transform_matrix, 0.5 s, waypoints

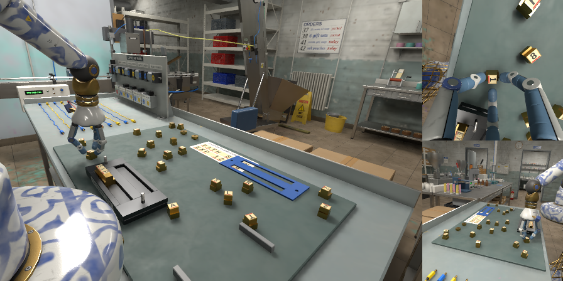R 298 489 46, -4 10 -99, 100 -8 -4, 29, tips 0 -23 147, 19 11 146, -20 11 146. Base. Camera 153 -268 346, 61 71 -35, 77 -64 4
matrix: 0.086 0.996 -0.036 0.298 0.992 -0.083 0.095 0.489 0.092 -0.044 -0.995 0.046; gripper: 0.029; thumb: 0.000 -0.023 0.147; index: 0.019 0.011 0.146; middle: -0.020 0.011 0.146
base: 0.000 0.000 0.000

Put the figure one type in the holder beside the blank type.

matrix: 0.087 0.996 -0.036 0.297 0.992 -0.083 0.097 0.490 0.093 -0.045 -0.995 0.038; gripper: 0.004; thumb: 0.000 -0.015 0.147; index: 0.013 0.008 0.146; middle: -0.014 0.008 0.146
